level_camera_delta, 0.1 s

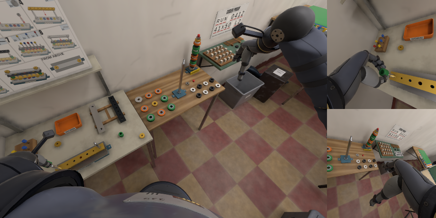R 294 332 432, 0 100 0, 18 0 98, 96, tips 15 -12 123, 21 106 124, 4 106 125, -13 107 122, -28 104 102. L -490 578 130, 0 100 0, 95 0 -31, 17, tips 15 -30 124, 24 -62 125, 6 -63 125, -10 -43 56, -22 -42 51. Base. Camera 1520, 0 82 58, 100 0 0

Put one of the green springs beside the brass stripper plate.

R500500500 L500510499501500500486t501490497i499506498m500504498r500500500l501500500 B500500500
